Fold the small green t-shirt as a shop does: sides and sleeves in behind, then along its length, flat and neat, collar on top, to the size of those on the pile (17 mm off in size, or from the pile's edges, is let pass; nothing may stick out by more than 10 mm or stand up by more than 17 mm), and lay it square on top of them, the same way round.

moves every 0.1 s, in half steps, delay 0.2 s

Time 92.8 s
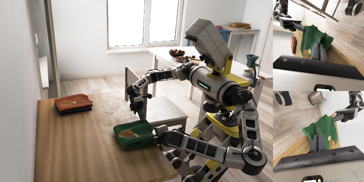C524 R517670525530553421510416448004e533643633 L530670491470553579527584454004e614643420

R507508505502494511500 L509508504493508508500
hold
R502502501499498502500 L502502501497502501500
hold
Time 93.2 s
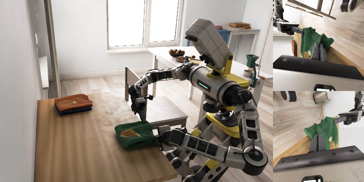C524 R518672526529556422520417448004e533642634 L532672491471555578519583448004e614643420

hold
hold
hold
hold
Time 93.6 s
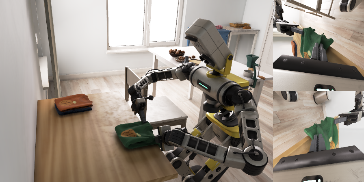C524 R518672526529556422520417448004e533643634 L532672491472556578519583447004e614643419

hold
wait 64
R494492498500504494500 L494492498504496495500
R489482496501508487500 L489484496510492491500
R483476494500510483500 L483478494511490489500
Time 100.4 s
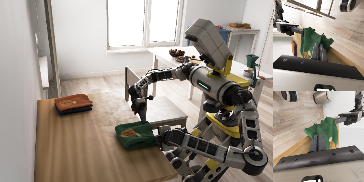C524 R518672526530556422519417448004e533642633 L532672491472556578520583448004e614643420

R481474493499512480500 L481474493512488485500
R479472492500512478500 L479472492515486482500
R478470491500514477500 L479470492517486483500
R476468491499514474500 L478468491518486481500
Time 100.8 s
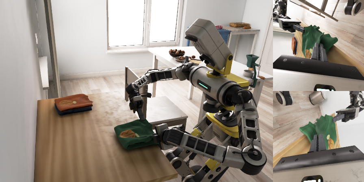C524 R514667525530551420503415447004e532642632 L529667490470552580533584458004e612643420

R476468491500514472500 L476468491519488479500
R476468491500514472500 L474468490519488479500
R474468490500514472500 L473468492519486479500
R474470490500512472500 L474470490517486479500
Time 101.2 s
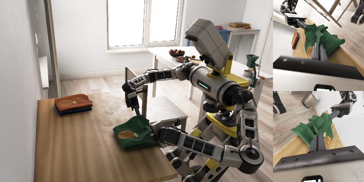C524 R509660522532545417481417448004e530641629 L523660488469545584549583473004e608642421

R476472491499510474500 L476472491516488480500
R478474491500510477500 L478474491515490482500
R480476490500510477500e490490488 L478478491515492482500
R481480493501508481500 L479480492515492484500
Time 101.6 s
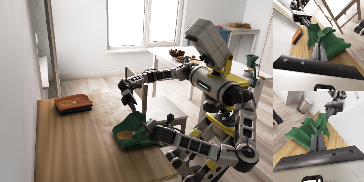C524 R504653521533538414460423450004e527640626 L518653486468539586563577489004e605641421

R484486496499506485500 L484484496511494489500
R496494499500502494500 L498494499503498497500
R508502501500498504500 L507502503497502503500
R515508506500496511500 L513508505493504508500
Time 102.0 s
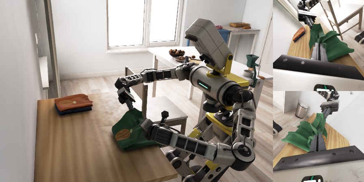C524 R500649519533534412447429453004e526639624 L514649485467534588571570499004e602641422

R517510506499496513500 L517510506492504510500
R517510506499496513500 L519512507492504510500
R519512507499494515500 L521512506489506511500e515496493
R521516508501494515500 L521514508489506513500e515494493
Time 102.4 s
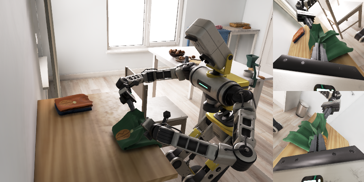C524 R503651520533537413454426451004e527639626 L517651486468537587567574493004e605641421

R522516509500494517500 L522516509489508513500e515496493
R522518510499492519500 L522518509489508513500
R522520509499490519500 L523518507488508515500
R522520509501490520500 L522520509488510515500
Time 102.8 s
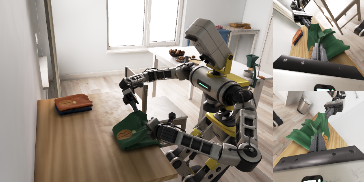C524 R508654522532541414467420450004e529640630 L522654487468541586558579484004e609640420

R522520509501492520500 L521522508488510515500
R521522508499492519500 L521522508488508515500
R521524508499490519500 L521522508486508514500
R519524507501490520500 L521524508486510514500
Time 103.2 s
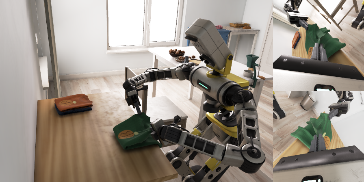C524 R513659524531546417482417448004e532640632 L527659489469545584548583473004e612641419

R519524507502490518500 L519524507488510515500
R517524506500490517500 L517524506489510513500
R515524506500490517500 L515524506489510513500
R513522505501490515500 L513524505489510511500
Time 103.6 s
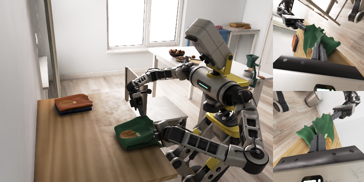C524 R517664525531550419498415447004e533641634 L531664491470550581536585461004e615641419

R513522505501492515500 L513522505490508509500
R511520504501492513500 L511520504490508509500
R509518504500492511500 L510518502492508510500
R507516503500494511500 L508516501493506508500
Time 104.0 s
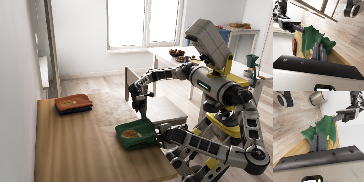C524 R520669526530554421512416447004e534642635 L534669492471554579526584453004e616642419

R507512503499496508500 L507512503495504507500
R504506501500498504500
L500502500
R500500500
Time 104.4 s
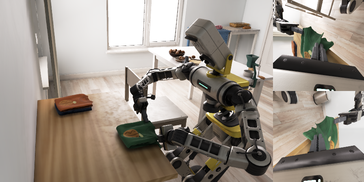C524 R522672527529556422519417448004e535642636 L536672493471556578519583448004e617643419

hold
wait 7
R501496498 L499498502
R501494496500500500512 L499494504498500499512
hold
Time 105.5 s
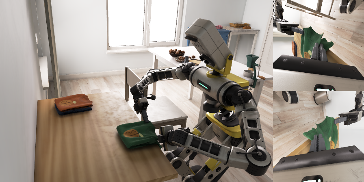C524 R522672527529556423520417447004e535642636 L536672492471555578520583448004e617643419

hold
hold
R499500502498500499504 L501500498502500501504
R498498510498504499500 L505498491502496501500
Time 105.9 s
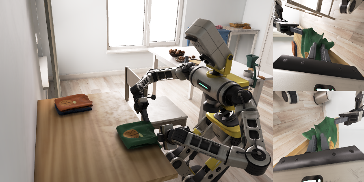C524 R522672527529556423520417447016e535642635 L535671493471556577520583447016e616642419

R497494520498508499503 L511496483502492501503
R495492524498508499500 L514492480502492501500
R495494524496508499503 L512492479504492501503
R495496524496510499500 L512494479504492501500
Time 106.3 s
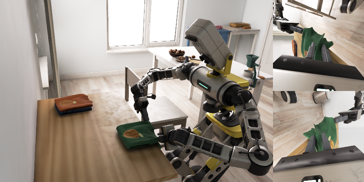C524 R521671530526555421518416448023e537640639 L537671490468555577521583449023e621641418

R498494523497510501508 L513496482504490501508
R501498520496514500500 L512498485505484504500
R504502517492520499507 L510502491507480505507
R507502515490522498500 L511504494507478505500
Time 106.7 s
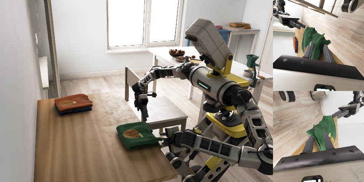C524 R520670535520553418514415449034e542637645 L540669486461552576524585453034e629638416

R505502515490522498507 L511504494507478505507
R505504515492522499500 L511504494507478505500
R505504515492522499507 L511504494507478505507
R507504515490524498500 L511504494506478507500
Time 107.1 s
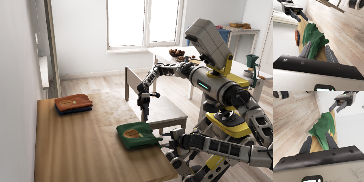C524 R522670538506547412504412454048e549633652 L542670484447547571528588462048e637634416

R506504513490522498507 L508506495508478507507
R503512503489514500500 L502512501508484507500
R499520491489508502505 L493518506508492507505
R496522488489506502500 L489522506509494510500
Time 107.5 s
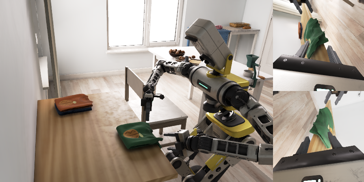C524 R523671541492540409496408460062e553630655 L544671483434540563529592472062e642632416

R496522488489504502505 L489522506507494509505
R497520490489504502500 L492520505506496507500
R497518492491504501500 L492516503506496507500
R498514493493504502500 L494514504506496507500
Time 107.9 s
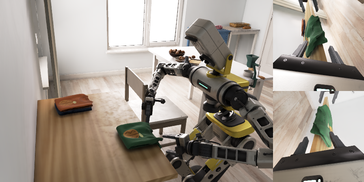C524 R522676538488532406496405469072e555638654 L542676485429532562524595479072e643639418

R498510495494504500503 L495512502505498504504
R499508497 L497508501503498503500e510526514
R499506497 L497506501e508520512
R499502497499500502500
